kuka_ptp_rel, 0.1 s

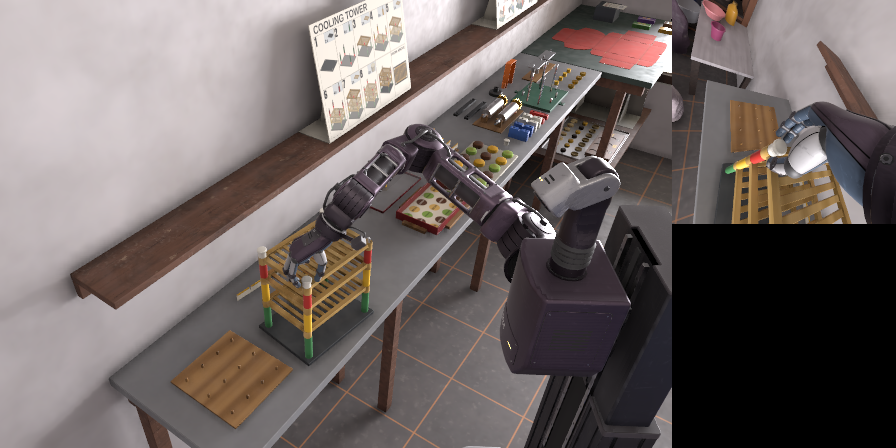R joints 115 45 -102 110 80 -65 53, 522 -104 257, 0 0 -100, 96 28 0, 29, tips 13 18 104, 21 60 105, 5 61 105, -8 34 51, -18 33 47. Torso joints 640. Base. Camera 431 783 1090, 3 -79 -61, -100 -4 1

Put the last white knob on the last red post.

PTP_REL {A1 0.20, A2 0.11, A3 0.26, A4 -0.15, A5 0.64, A6 -0.04, A7 -0.86}
GRIP(30.3)
SET_ring({ring_x 0.0, ring_y -0.1, ring_z 1.4})
